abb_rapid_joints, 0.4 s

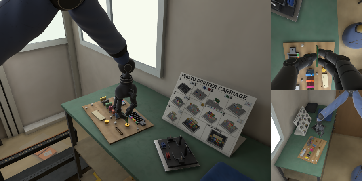R joints 33 137 -79 108 -47 29 -16, 112 -905 136, 0 6 -100, -3 100 6, 0, tips 0 -10 176, 15 11 178, -15 11 177. Torso joints 627. Base. Camera -691 -567 736, 79 -39 -47, -45 -89 -1
MoveAbsJ [33.2,137.0,-79.0,108.4,-46.7,28.8,-15.9], vmax, fine, tool0;
g_MoveTo 0.0;
Set_thumb [0.0,-9.7,176.0];
Set_index [15.2,10.8,177.7];
Set_middle [-15.2,11.3,177.4];
Set_torso [627.0];
Set_base [0.0,0.0,0.0];

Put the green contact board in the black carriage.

MoveAbsJ [32.5,138.3,-84.7,96.8,-47.0,38.4,-21.7], vmax, fine, tool0;
Set_thumb [0.0,8.2,166.7];
Set_index [15.2,-3.2,171.8];
Set_middle [-15.2,-2.3,171.9];
